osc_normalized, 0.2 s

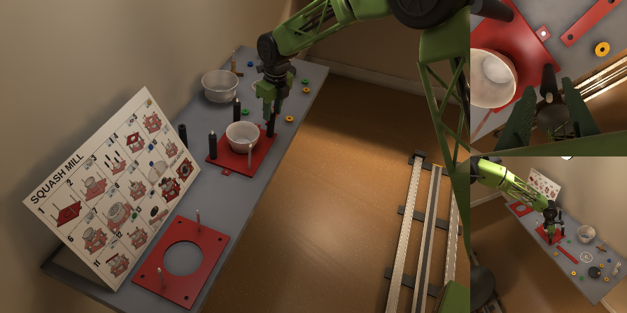R 805 -270 94, 0 -1 -100, -20 -98 1, 38. Base. Camera 372 543 855, 40 -57 -72, -81 -58 1

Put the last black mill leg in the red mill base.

[0.033, 0.034, 0.196, 0.000, -0.001, 0.007, 0.27, 0.000, 0.000, 0.000]
